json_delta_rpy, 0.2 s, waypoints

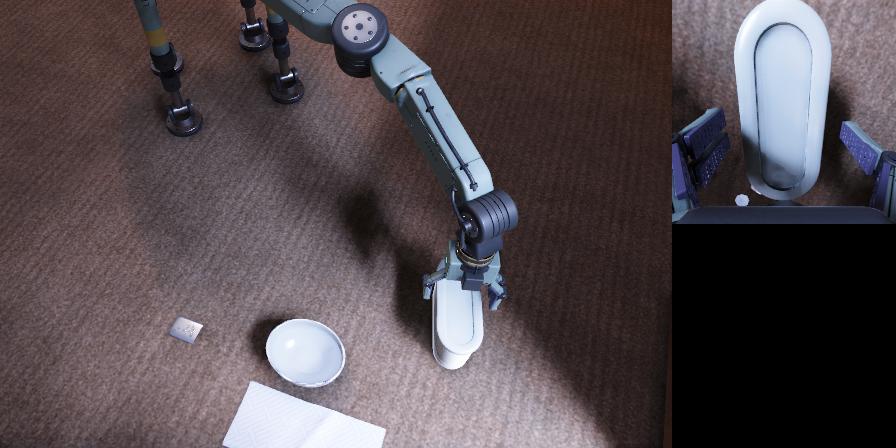R 900 214 123, 6 -3 -100, -49 -87 0, 110. Camera 1216 -161 1039, -51 21 -83, 40 92 -2

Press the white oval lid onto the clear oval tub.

{"arm": {"position": {"x": -3.0, "y": -0.1, "z": 28.6}, "rotation": {"roll": 1.2, "pitch": -1.9, "yaw": 0.2}, "grip": 1.00}}
